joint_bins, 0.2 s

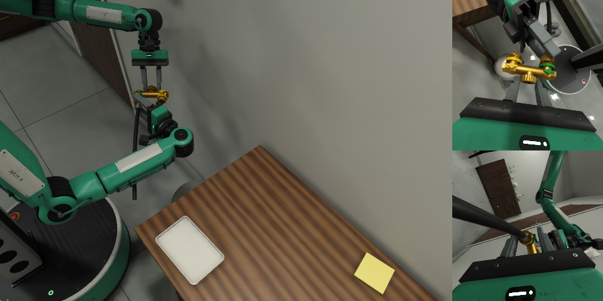R joints 5 9 5 85 105 -102 8, 475 -146 123, -11 99 11, 10 -10 99, 42. L joints 58 7 -71 73 -96 83 -69, 548 -113 124, -34 -39 -86, -79 61 3, 33. Torso joints 706. Camera 183 -947 891, 39 48 -78, 77 -63 0

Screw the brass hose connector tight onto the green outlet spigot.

128 130 129 145 101 127 108 96 128 128 128 128 128 128 128 40 128
